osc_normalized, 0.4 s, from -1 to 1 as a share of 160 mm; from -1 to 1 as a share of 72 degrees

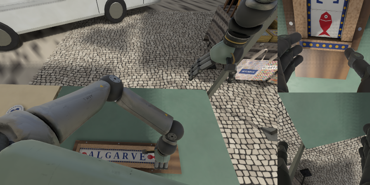R 532 -176 453, 0 0 -100, 0 100 0, 126, tips 0 -75 145, 23 74 147, 0 74 147, -23 74 147. L 281 -59 52, -1 1 -100, 98 21 -1, 75, tips 0 47 145, 23 -46 147, 0 -46 147, -23 -46 147. Base. Head 14 53. Camera 127 16 810, 58 15 -80, 24 -97 0

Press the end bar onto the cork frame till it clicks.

[0.000, 0.000, 0.000, 0.000, 0.000, 0.000, -1.00, 0.000, 0.000, 0.000, 0.000, 0.000, 0.000, 0.000, 0.000, 0.000, 0.000, 0.000, 0.000, 0.000, -0.004, -0.038, 0.000, 0.000, 0.000, -0.20, 0.000, 0.000, 0.000, 0.000, 0.000, 0.000, 0.000, 0.000, 0.000, 0.000, 0.000, 0.000, 0.000, 0.000, 0.000, 0.000, 0.000]
